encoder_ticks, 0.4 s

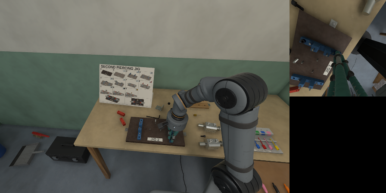R joints 39 -70 19 125 -10 43 39, 430 56 47, -1 1 -100, -35 -94 -1, 10. Torso joints 669. Base. Camera 24 177 711, 75 7 -66, 9 -100 0
2490,1251,2259,3465,1934,2538,2497,10,669,0,0,2048

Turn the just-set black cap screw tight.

2488,1253,2256,3463,1932,2545,2970,20,668,0,0,2048
